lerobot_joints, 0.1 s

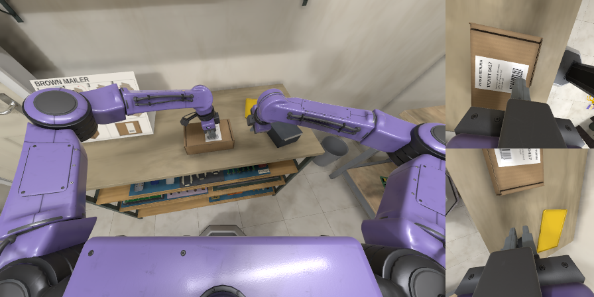R joints 95 46 83 112 -85 -86 -4, 542 -129 1007, 42 7 -91, 89 15 42, 14. L joints 105 21 62 85 -49 -74 -4, 543 46 952, 2 -14 -99, -99 -16 0, 0. Torso joints 793. Base. Head 0 57. Camera 119 0 1495, 54 0 -84, 0 -100 0
{"right_j1.pos": 94.7, "right_j2.pos": 46.2, "right_j3.pos": 82.8, "right_j4.pos": 112.2, "right_j5.pos": -85.2, "right_j6.pos": -85.7, "right_j7.pos": -4.4, "right_grip.pos": 15, "left_j1.pos": 104.8, "left_j2.pos": 21.0, "left_j3.pos": 62.2, "left_j4.pos": 84.8, "left_j5.pos": -49.2, "left_j6.pos": -73.6, "left_j7.pos": -4.4, "left_grip.pos": 0, "t1.pos": 792.8, "forward.pos": 0.0, "left.pos": 0.0, "turn_left.pos": 0.0, "pan.pos": 0.0, "tilt.pos": 57.4}

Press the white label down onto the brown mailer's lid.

{"right_j1.pos": 94.7, "right_j2.pos": 46.2, "right_j3.pos": 82.8, "right_j4.pos": 112.2, "right_j5.pos": -85.3, "right_j6.pos": -85.7, "right_j7.pos": -4.3, "right_grip.pos": 15, "left_j1.pos": 105.2, "left_j2.pos": 21.1, "left_j3.pos": 62.3, "left_j4.pos": 84.9, "left_j5.pos": -48.8, "left_j6.pos": -73.9, "left_j7.pos": -4.3, "left_grip.pos": 0, "t1.pos": 792.9, "forward.pos": -0.1, "left.pos": 0.0, "turn_left.pos": 0.0, "pan.pos": 0.1, "tilt.pos": 57.2}
